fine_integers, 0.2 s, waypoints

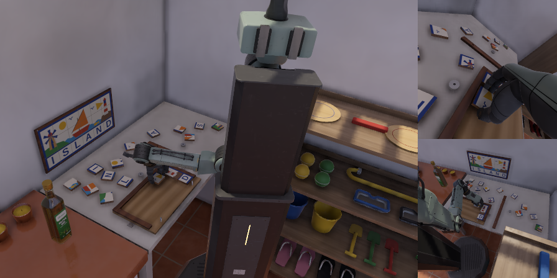R 238 370 41, 0 0 -100, 88 -48 0, 51, tips 19 20 148, 30 90 150, 8 90 150, -13 51 67. Base. Camera -949 225 1145, 81 -6 -59, -1 -100 8
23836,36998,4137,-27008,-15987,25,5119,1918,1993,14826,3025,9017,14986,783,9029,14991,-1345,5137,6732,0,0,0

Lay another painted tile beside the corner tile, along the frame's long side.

23991,37135,3327,-26963,-16012,24,3652,1918,2993,14726,3025,8517,14886,783,8529,14892,-1340,5055,6782,1,0,1
